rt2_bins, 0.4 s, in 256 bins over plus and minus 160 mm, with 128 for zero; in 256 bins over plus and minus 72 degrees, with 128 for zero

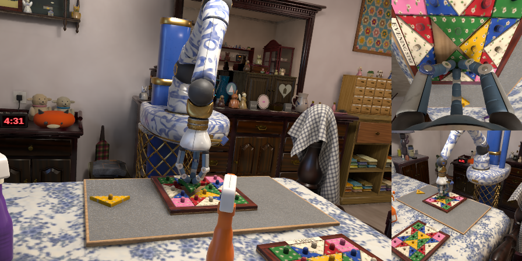R 481 -104 60, 1 -1 -100, 86 -50 1, 6, tips 0 -11 146, 10 6 145, -9 5 146. Base. Camera 1337 -452 388, -91 37 -20, 35 93 10

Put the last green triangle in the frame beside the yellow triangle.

0 130 130 121 128 128 122 255 128 128 128 128 128 128 128 128 128 128 128 128
